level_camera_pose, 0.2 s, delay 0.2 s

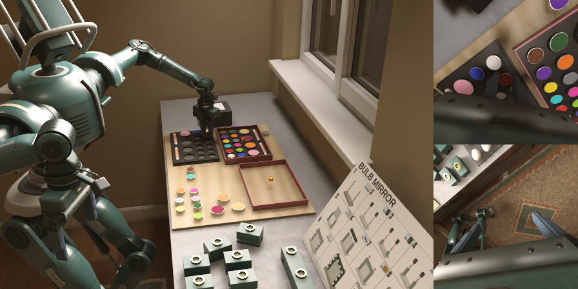R -294 559 681, 0 100 0, -21 0 -98, 110. L -67 840 1654, -1 100 0, 78 1 -62, 28. Base. Camera 878, -2 48 88, 100 3 0
R427640420500600500479500402110 L483710664499600500578501438028 B500500500

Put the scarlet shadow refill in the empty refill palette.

L483710664499600500578501438043
